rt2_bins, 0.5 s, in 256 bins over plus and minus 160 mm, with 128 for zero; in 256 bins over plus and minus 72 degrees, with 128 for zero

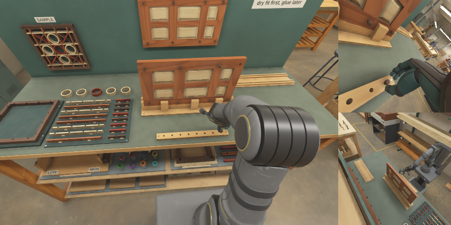R 428 -138 897, 0 0 -100, 49 -87 0, 24, tips 12 21 104, 20 58 105, 5 57 105. Base. Head -5 48. Camera 18 152 1493, 67 -6 -74, -9 -100 0

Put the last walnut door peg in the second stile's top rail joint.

0 128 129 122 128 128 128 183 128 129 128 128 127 128 128 127 128 128 128 128 128 128
